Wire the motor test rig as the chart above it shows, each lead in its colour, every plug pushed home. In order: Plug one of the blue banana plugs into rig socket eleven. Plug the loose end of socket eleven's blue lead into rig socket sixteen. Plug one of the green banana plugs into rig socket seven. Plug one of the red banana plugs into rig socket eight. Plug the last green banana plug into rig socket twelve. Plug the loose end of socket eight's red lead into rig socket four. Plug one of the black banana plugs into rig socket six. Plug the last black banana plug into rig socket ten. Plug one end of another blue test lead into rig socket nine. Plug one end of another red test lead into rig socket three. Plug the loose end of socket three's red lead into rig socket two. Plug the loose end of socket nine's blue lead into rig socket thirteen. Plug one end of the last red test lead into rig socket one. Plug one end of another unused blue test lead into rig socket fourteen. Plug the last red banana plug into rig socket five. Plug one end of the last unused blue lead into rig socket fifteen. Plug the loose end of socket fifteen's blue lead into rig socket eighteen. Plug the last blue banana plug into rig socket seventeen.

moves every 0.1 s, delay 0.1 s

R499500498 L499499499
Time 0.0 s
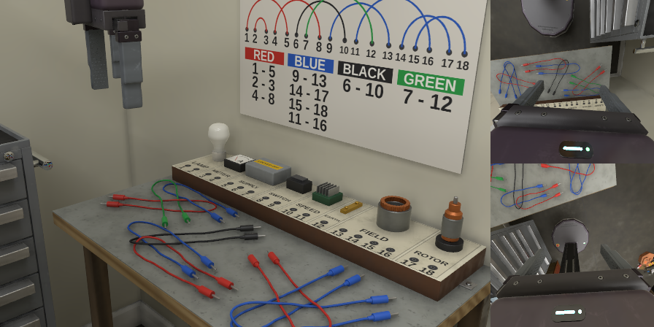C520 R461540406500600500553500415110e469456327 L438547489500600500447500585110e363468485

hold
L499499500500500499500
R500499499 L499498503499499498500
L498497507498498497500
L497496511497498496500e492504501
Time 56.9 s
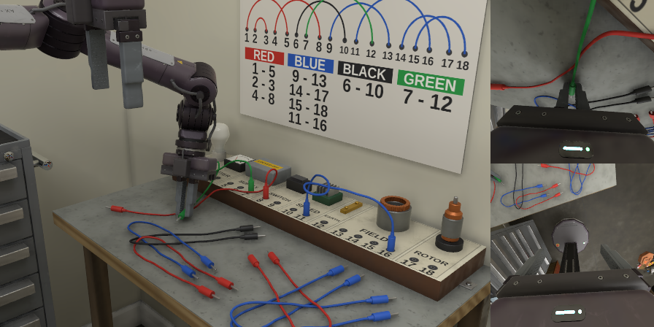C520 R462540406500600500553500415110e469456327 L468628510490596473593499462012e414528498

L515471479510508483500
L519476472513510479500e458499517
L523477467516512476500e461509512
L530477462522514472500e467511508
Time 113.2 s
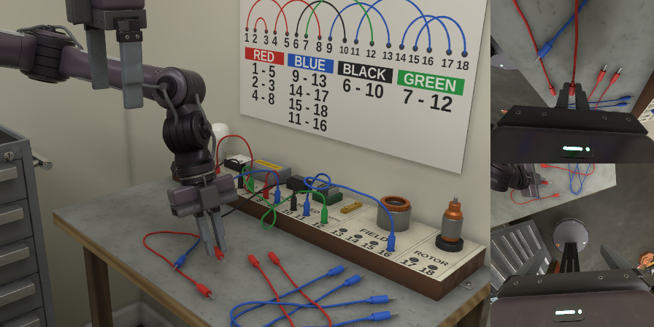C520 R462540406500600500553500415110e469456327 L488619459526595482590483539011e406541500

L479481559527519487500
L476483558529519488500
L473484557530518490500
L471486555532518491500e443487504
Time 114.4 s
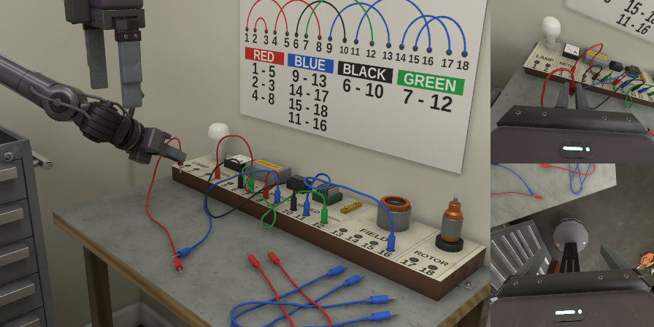C520 R461540406500600500553500415110e469456327 L466602535565550557572483433011e351529505

L525497542517504500500e530507507
L521503530512503500500
L515511518508502500500
L510516508
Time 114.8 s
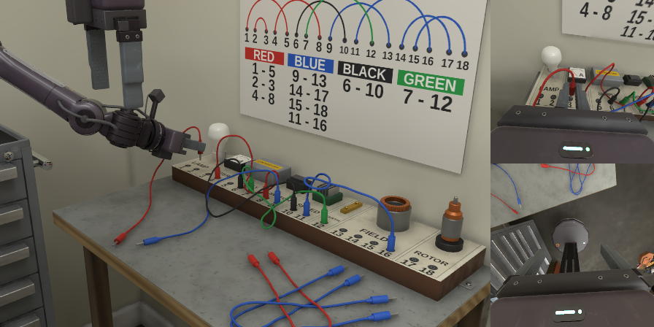C520 R461540406500600500553500415110e469457327 L475603552568537564569499428011e361532508

L506517503
L504513501
L502507500
L501503499
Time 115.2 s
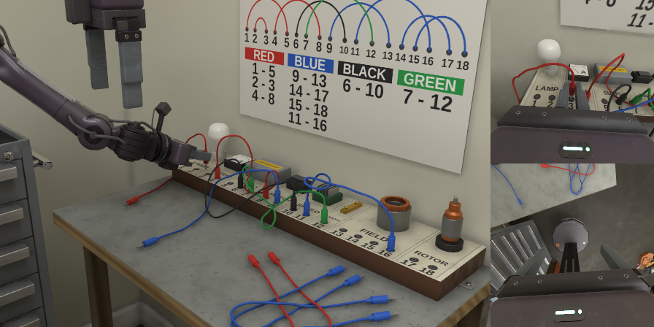C520 R461540406500600500553500415110e469456327 L477609554568536564569500427011e368536508

hold
hold
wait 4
L500498498
hold
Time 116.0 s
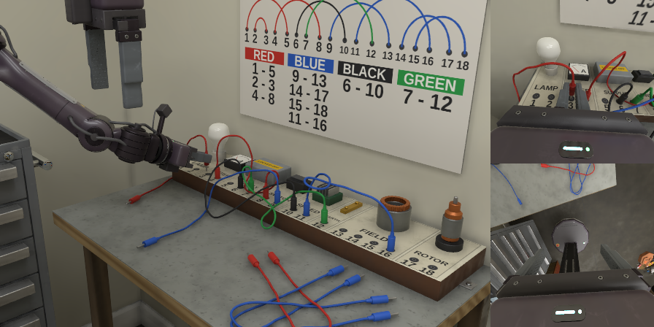C520 R461540406500600500553500415110e469456327 L477610554568536564569500427011e369536508

hold
L500500499
L500502499500500501500
L502505500
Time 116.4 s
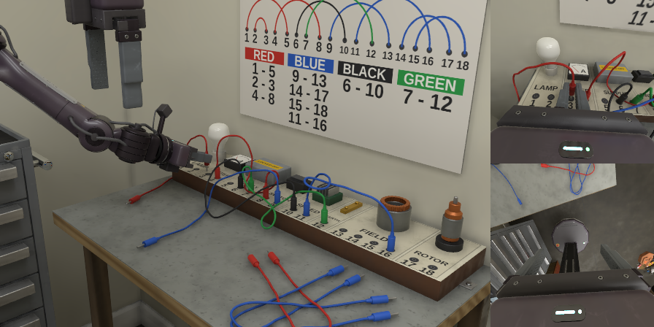C520 R461540406500600500553500415110e469456327 L478610554568536564569500427011e369536508

L503506501
L501507500
L499507499
L499505498
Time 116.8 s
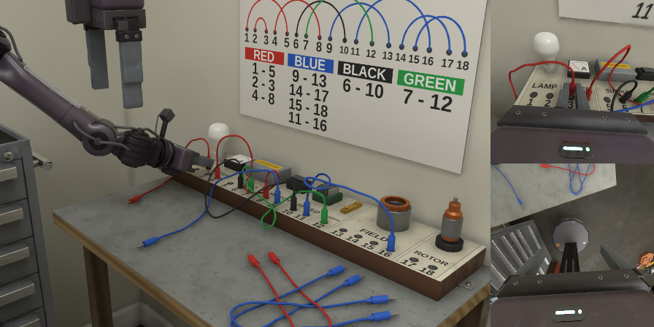C520 R461540406500600500553500415110e469456327 L478613555568536564569500427011e371538508

hold
hold
hold
L499504498
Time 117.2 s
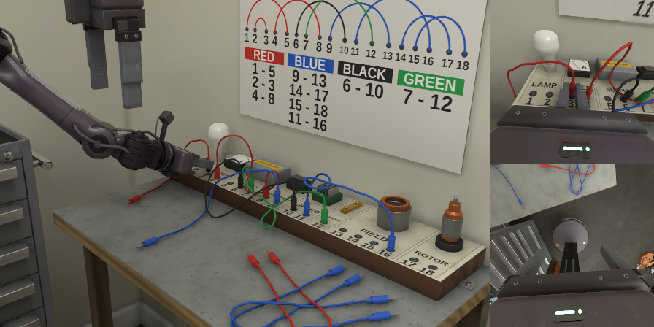C520 R461540406500600500553500415110e469456327 L478614555568536564569500427011e372539508

L499507499
L499509499
L499512499
L500514499
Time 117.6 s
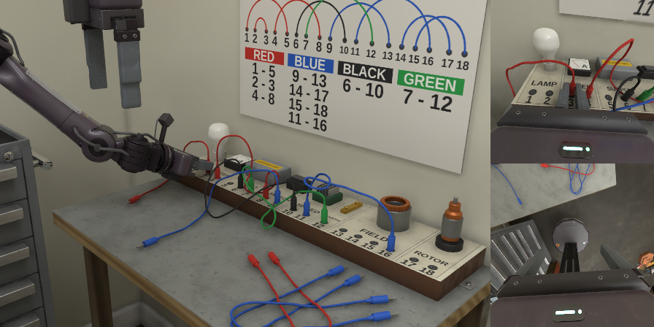C520 R461539406500600500553500415110e469456327 L478615555568535564569500427011e373540507

L500514499
L500512499
hold
hold
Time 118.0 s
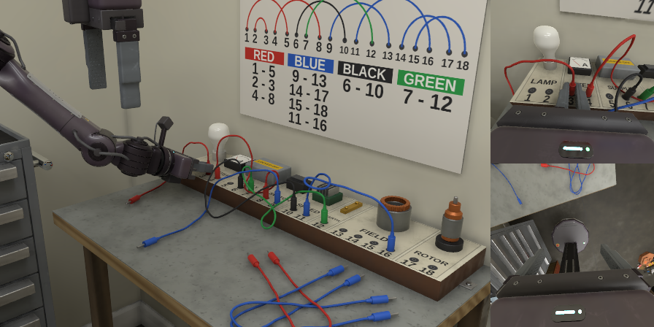C520 R461539405500600500553500415110e469456327 L478617555568534565569500428011e374541507

L499506499499500502500
L499500499500500500510
L499499499
hold
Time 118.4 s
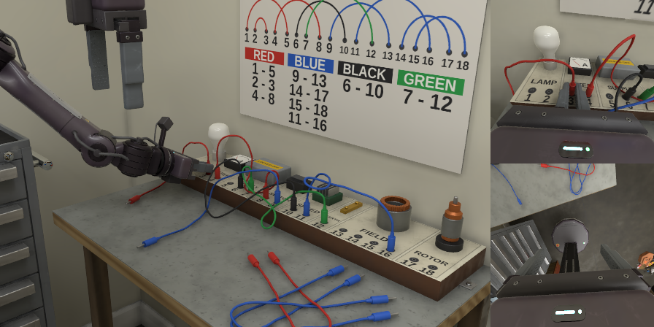C520 R462540406500600499553500415110e469457327 L478617555568533565569500428011e373541507

hold
hold
hold
hold
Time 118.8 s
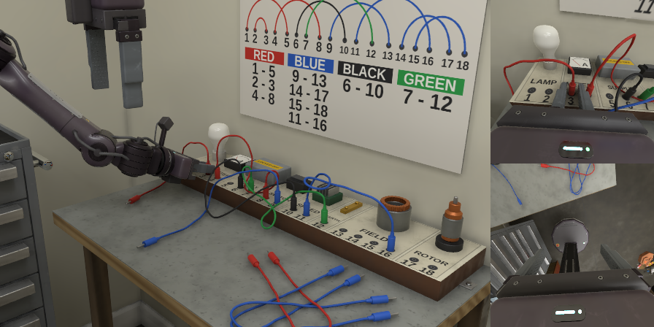C520 R461540406500600500553500415110e469457327 L478617555568534565569500428021e373541507

hold
L497497496
L493494493
L488488487499500501500
L483481483496500501503
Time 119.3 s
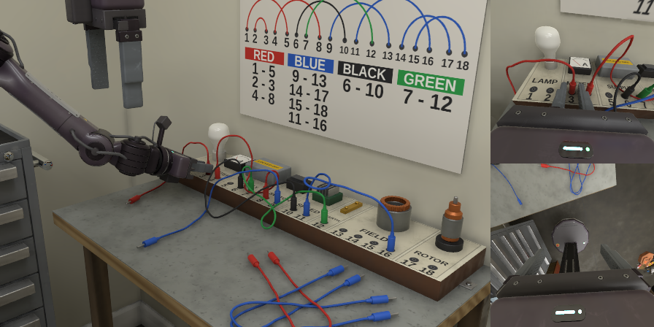C520 R461540406500600500553500415110e469456327 L477616553568534565569500428021e371540507

L480471483490499503500
L480464484485498505505
L480466485480498506500
L479473486476497508500
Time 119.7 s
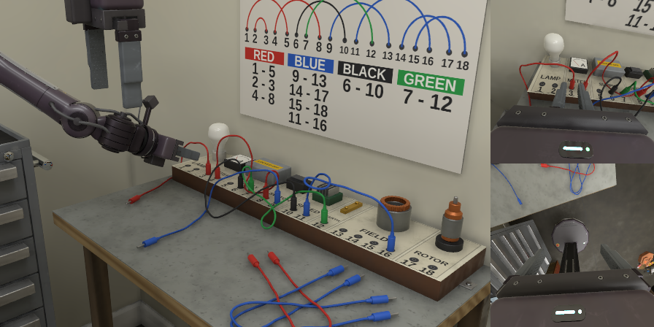C520 R461540406500600500553500415110e469456327 L469604547565545561570493429021e356531507

L477479488473496510500
L475486490469494512500
L471493490465491515500
L470498490463489518500e525491509
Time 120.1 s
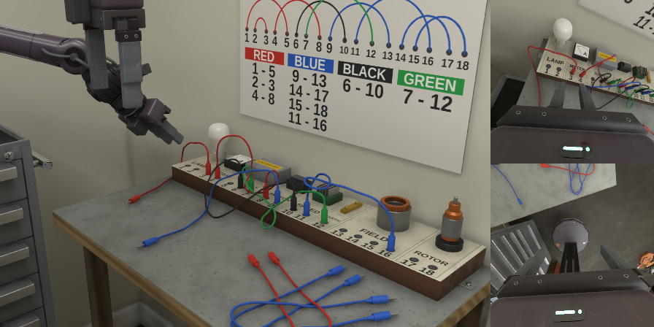C520 R461540406500600500553500415110e469456327 L459595542554574540576477439026e348525504

Re499498501 L469503490462488520500e537491511
L470510490463487522500e548495512
Re498501501 L471518489465487523500e559495509
L476527489470489522500e566494504
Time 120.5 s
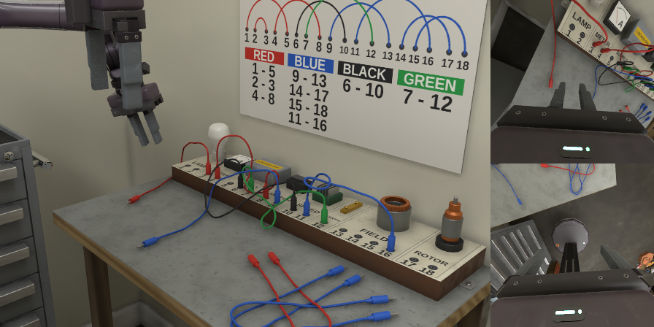C520 R461540406500600500553500415110e469456327 L446597538526597499592475468026e361522508

L481533491476490520500e572498499
L487535494483492515500e568507493
L492533497490495510500e558516489
L494526497494498506500e544518487
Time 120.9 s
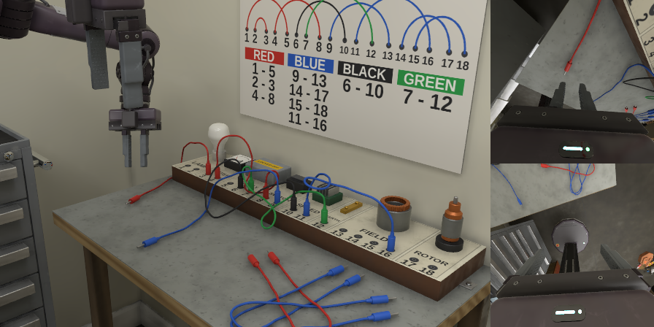C520 R462540406500600500553500415110e468456327 L437611535501593464599495489026e389521508

L497515497497499503500
L498506498
hold
L499500497
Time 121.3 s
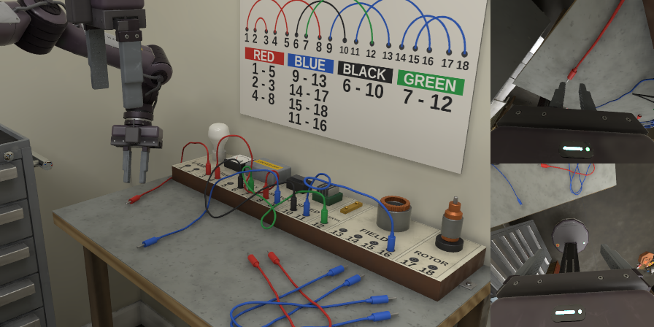C520 R461540406500600500553500415110e468456327 L436620535496591458600500491026e401527505

hold
hold
hold
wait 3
L498499497
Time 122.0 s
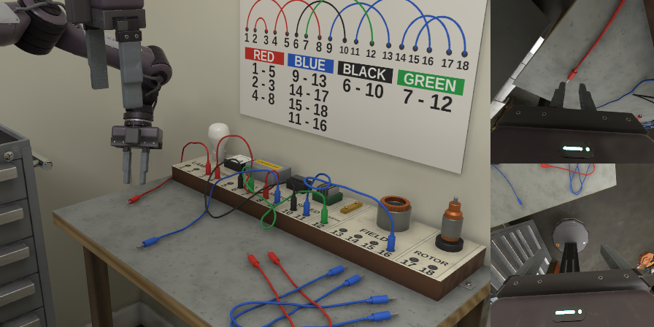C520 R461540406500600500553500415110e468456327 L436620535496591458600500491026e401527505

hold
hold
L499498497
hold
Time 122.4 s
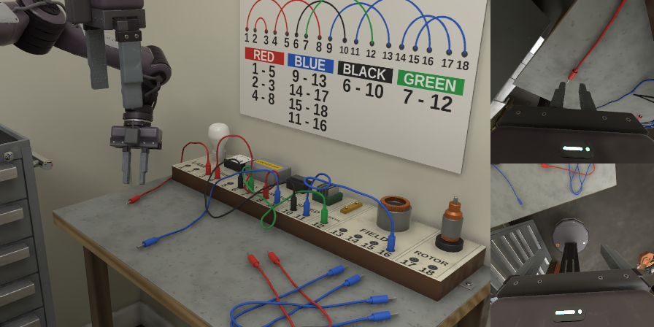C520 R461540406500600500553500415110e468456327 L436620535496591458600500491026e400527505

L499499497
L499501498501503500500
L499504498503508499500
L499509497505513499500
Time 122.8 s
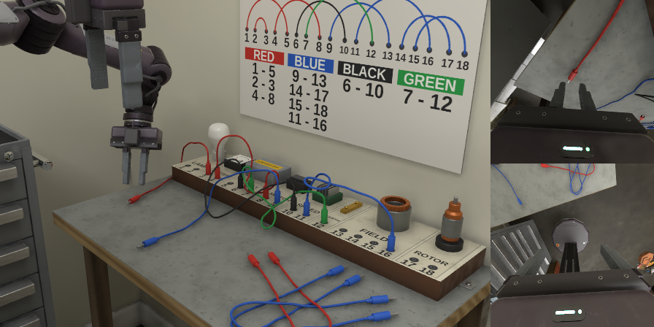C520 R461540406500600500553500415110e468456327 L436621535495591459599500488026e400527505

L499513497506516499500
L499515498504512499500
L499515499
L499512499
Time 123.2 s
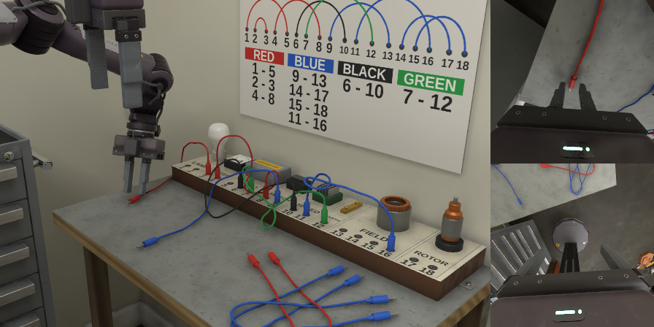C520 R461540406500600500553500415110e468456327 L436627534489594466595500470026e399527505

L500508498500500500474
hold
L499500498501500500500
hold
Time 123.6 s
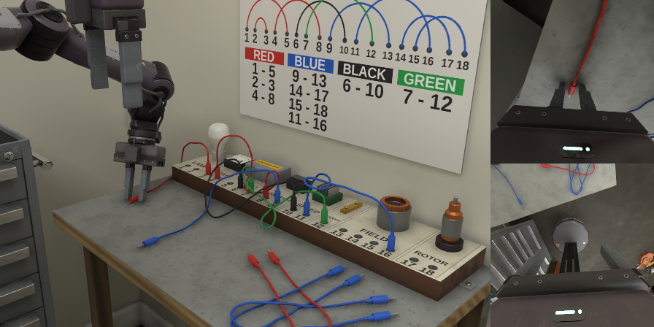C520 R461540406500600500553500415110e468456327 L436630534489594466595500469026e402530504

hold
hold
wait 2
L499495499
L500489499501500500500
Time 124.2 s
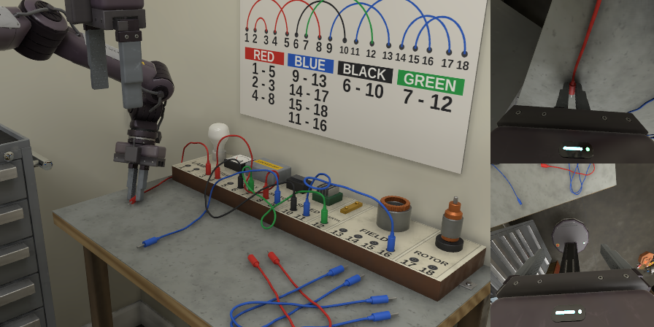C520 R461540406500600500553500415110e468456327 L436630534489594467595500469012e401529505

L503479501504501497500e485480506
L507471504509502494500e470475509
L514465511517504488500e451478512
L521463517525506482500
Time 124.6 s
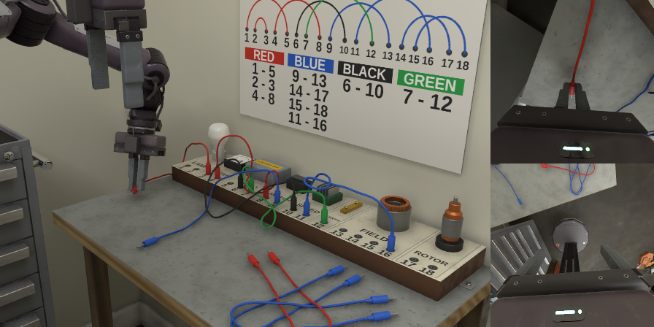C520 R462540406500600500553500415110e468456327 L438622536493596474595498468012e393522507

L527468522532507479500
L530475522535507478500
L532482522537507478500
L531486522538507479500
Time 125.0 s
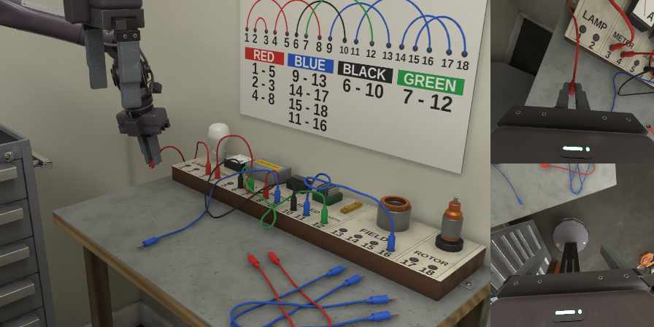C520 R461539406500600500553500415110e468456327 L448609545522596517589488455012e368518509

L527490519535505482500
L523492516532504485500
Re500499502 L522496516530504486500e504517501
L521503517528503488500e519521503
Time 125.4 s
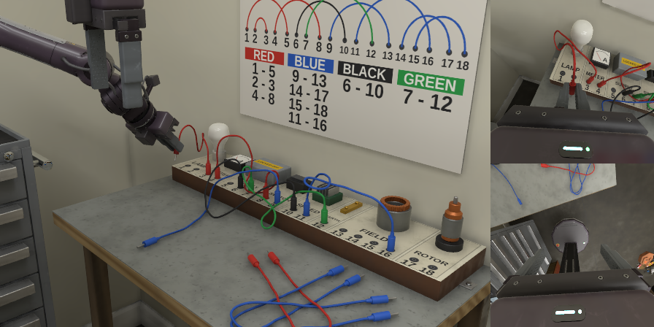C520 R461540406500600500553500415110e468456327 L461603554547566558582491443012e359522508

L517510515524502490500e531521504
L512514509515502495500e526521502
L506516504506501499500e517516500
L502512501
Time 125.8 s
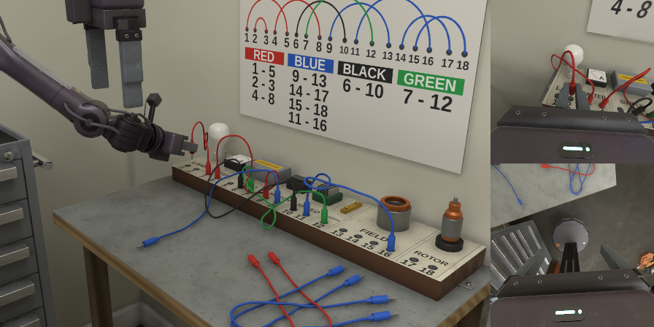C520 R462540406500600500553500415110e468456327 L469606561557537574579499439012e367530509

L500506500
L500503499
hold
hold
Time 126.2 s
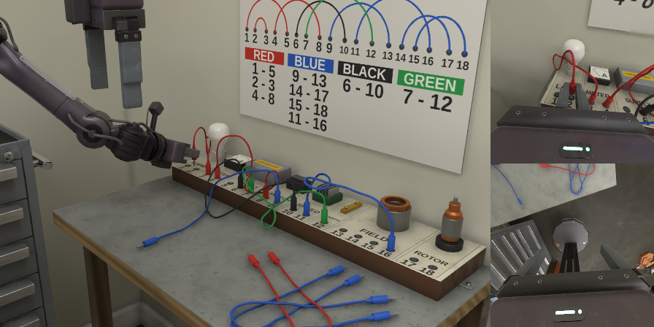C520 R461540406500600500553500415110e468456327 L469610562557536574579500439012e370533509

hold
hold
hold
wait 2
L500499500
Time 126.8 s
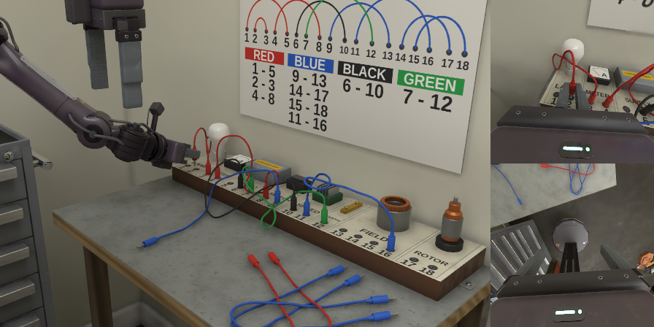C520 R461540406500600500553500415110e468456327 L469610562557536574579500439012e370533509

hold
hold
L500501499
L500503500
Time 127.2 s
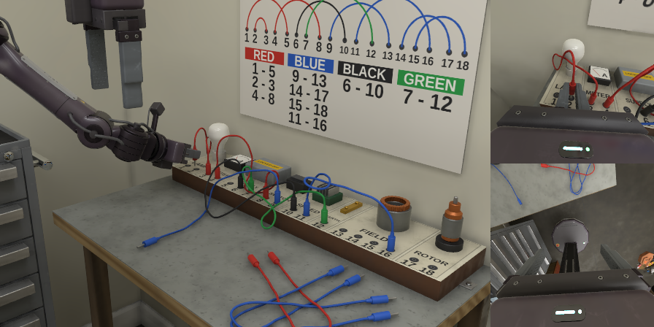C520 R461540406500600500553500415110e468456327 L469610562557536574579500439012e370533509

L501505501
L502506502
L501507500
L500507499
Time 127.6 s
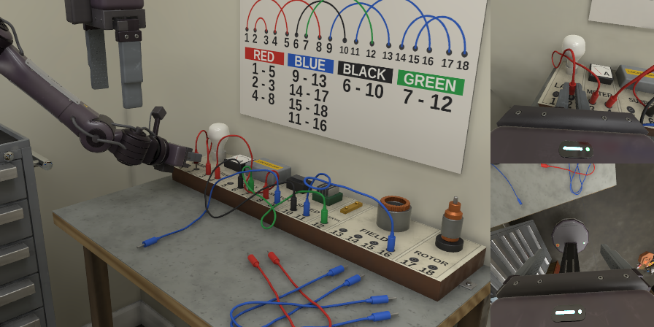C520 R461540406500600500553500415110e468456327 L470613563557536574579500439012e372534508

L499505499
hold
hold
L499505498
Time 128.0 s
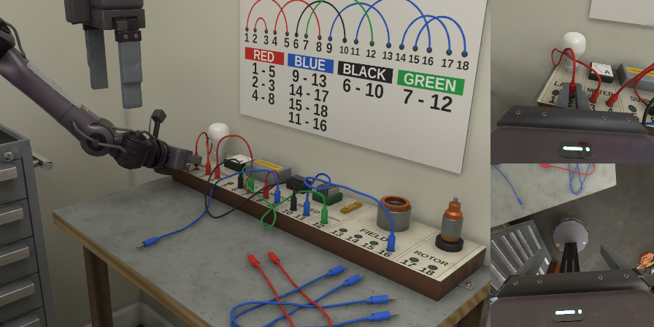C520 R461540406500600500553500415110e468456327 L470615563557536574579500439012e373535508

L499508498
L500510498
L500512498
L499514498499501501500
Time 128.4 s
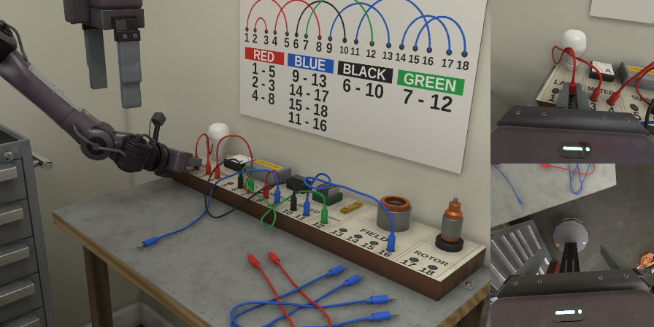C520 R461539406500600500553500415110e468456327 L470616563557534575580500440012e375536508

L499516498
hold
hold
hold
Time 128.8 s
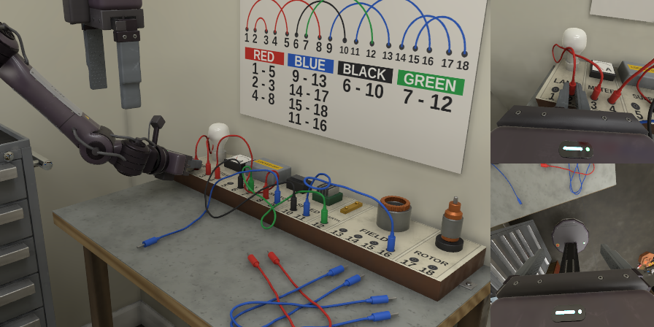C520 R461539405500600500553500415110e468456327 L470617563557533575580499439012e376538508

L499506498499501501500
L499500498500500500510
L499499498
hold
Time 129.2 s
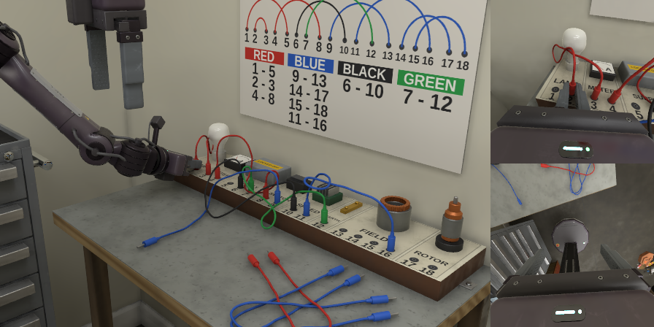C520 R462540406500600499553500415110e468456327 L470617563557532575580500440012e375538508

L500499498
hold
hold
hold
L499498499
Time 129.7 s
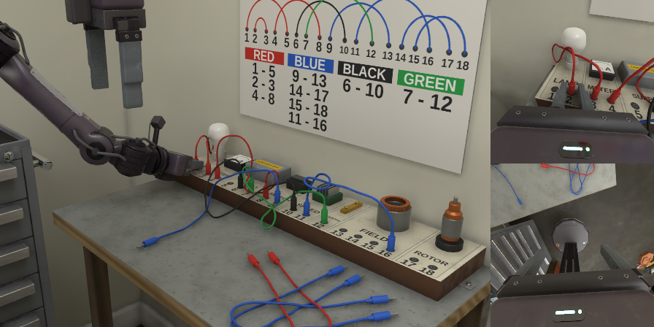C520 R461540406500600500553500415110e468456327 L470617563557533575580499439022e375537508

hold
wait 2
L498497496
L495495492
L490489485499500500500
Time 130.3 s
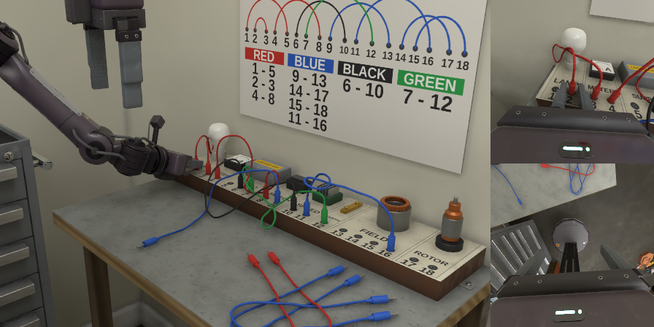C520 R461540406500600500553500415110e468456327 L470617563557533575580499439022e374537508

L486483480498500502500
L486473476495500505500
L488466473491500508503
L491467471488501510500
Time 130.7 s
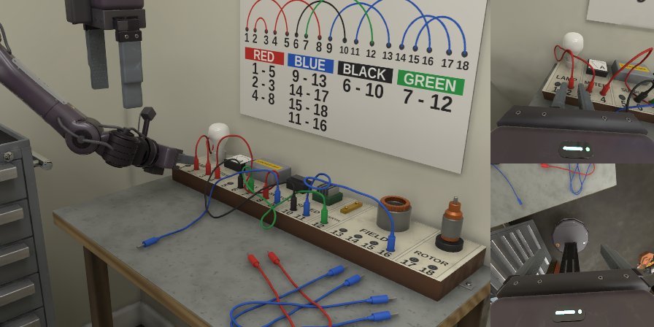C520 R461540406500600500553500415110e468456327 L465610555556538573580500439022e364532508

L492472470487501511500
L493478468486501512500
L494485466485500514500
L494489464484500515500e521489507
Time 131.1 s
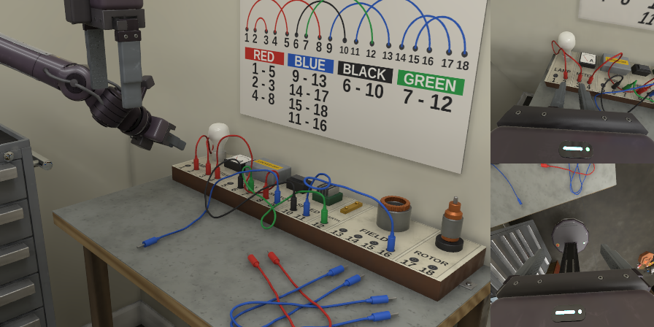C520 R461539406500600500553500415110e468456327 L461598542550560563578501438025e354525506

L494492458482500517500e532487507
Re502500502 L493496448477500521500e543485507
L493501439473501523500e550482505
L492504436472501525500e554479501
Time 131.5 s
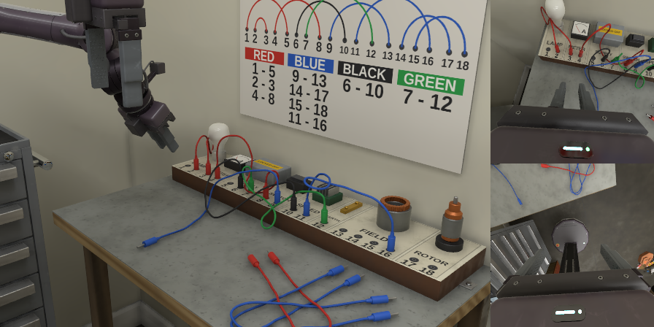C520 R461539406500600500553500415110e469455327 L459595523532585542577502436025e365520509

L493508437472501525500e555477497
L493515441473500523500e553481493
L494523449475500520500e549487490
L496530460479501517500e545495489
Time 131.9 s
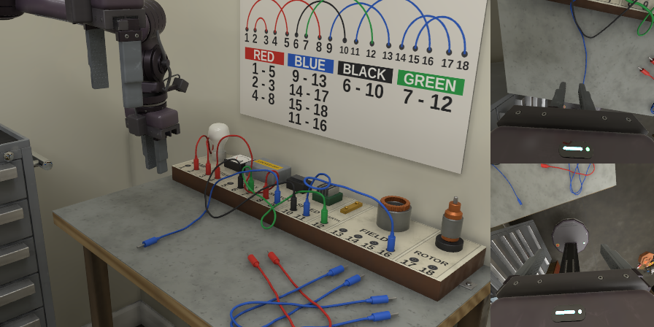C520 R461539406500600500553500415110e469456327 L456599497499600503574503433025e387511508

L496534470484501513500e539509490
L497534480488500509500
L498530488492500506500
L498521493495500503500
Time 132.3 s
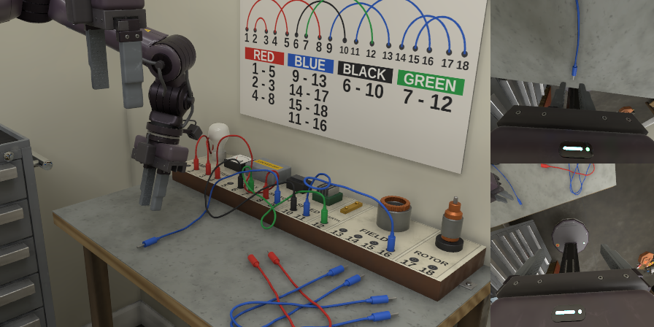C520 R462540406500600500553500415110e469456327 L454613484479595478573501432025e402514504

L499511495498500501500
L499504497
hold
hold
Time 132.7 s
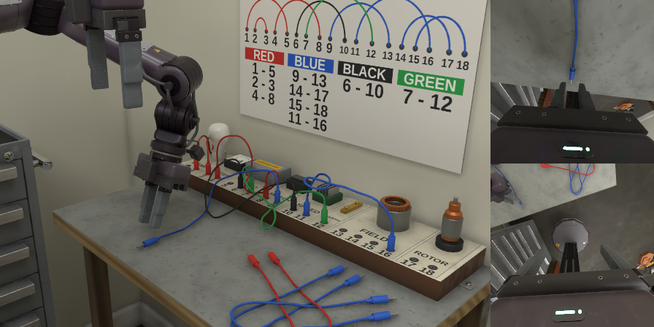C520 R461540406500600500553500415110e469456327 L454620482476593474573500432025e406518503

hold
hold
L500505501
L500512502
L500518502
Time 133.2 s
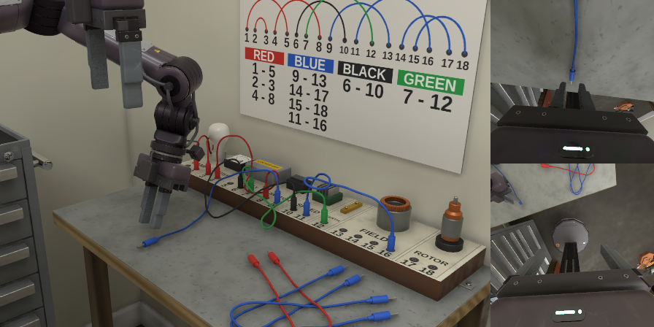C520 R461540406500600500553500415110e469456327 L454621482476593474573500432025e406518503

L501520501
L500516500
L500510499501500499500
L499504499
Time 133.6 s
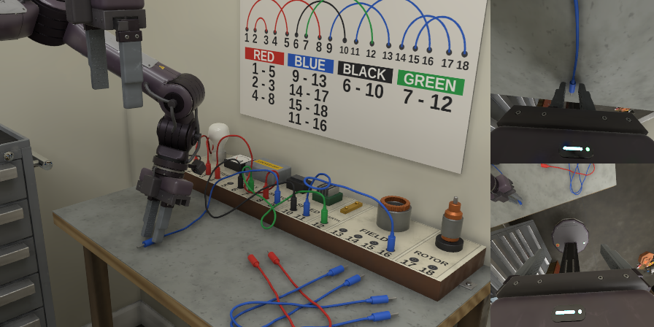C520 R461540406500600500553500415110e469456327 L454629483476593474573500432025e409523502

hold
hold
L499499499500500500475
hold
hold
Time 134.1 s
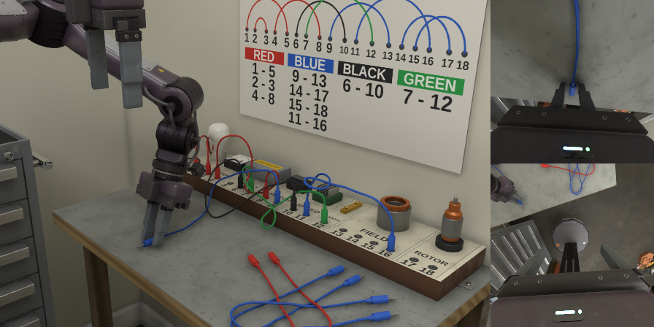C520 R461540406500600500553500415110e469456327 L454630483476594474573500432025e408523502

hold
hold
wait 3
L500495499
L500489500
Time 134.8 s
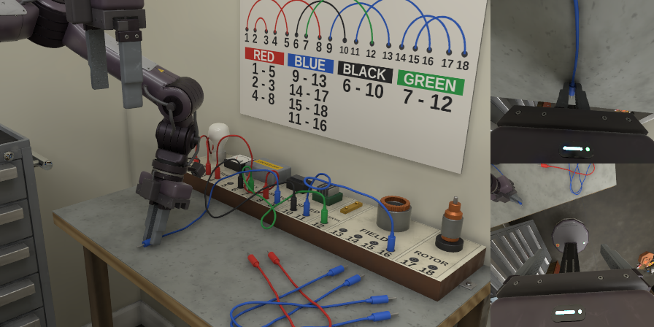C520 R461540406500600500553500415110e469456327 L454630483476594474573500432012e408523502

L503478501501501498500
L508468502502502494500
L517457505504503489500e483475506
L525451507506504484500e480472505
